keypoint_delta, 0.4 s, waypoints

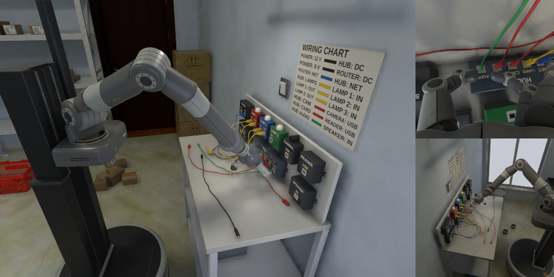R 263 600 894, 65 69 32, -27 -18 95, 22, tips 0 -24 158, 30 125 157, 0 22 160, -30 124 158. Camera 671, 0 45 89, 100 1 0

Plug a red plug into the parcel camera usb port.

R500453508461535470463544471t500500500i500500500m500500500r500501499
